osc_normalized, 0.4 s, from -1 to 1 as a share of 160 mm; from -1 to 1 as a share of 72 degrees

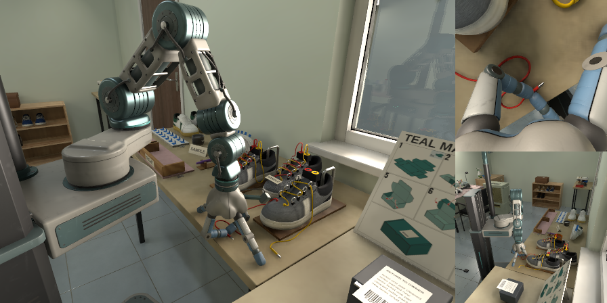R 240 -250 -14, 0 0 -100, -95 30 0, 0, tips 0 -8 127, 131 0 130, 0 9 127, -132 0 130. Base. Camera -229 -583 456, 77 54 -35, 58 -82 0

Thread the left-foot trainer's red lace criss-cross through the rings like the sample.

[0.000, 0.000, 0.134, 0.000, 0.000, 0.000, 1.00, 0.000, 0.000, 0.000, 0.000, 0.000, 0.000, 0.000, -0.006, -0.001, 0.000, 0.000, 0.000, 0.000, 0.000, 0.000]
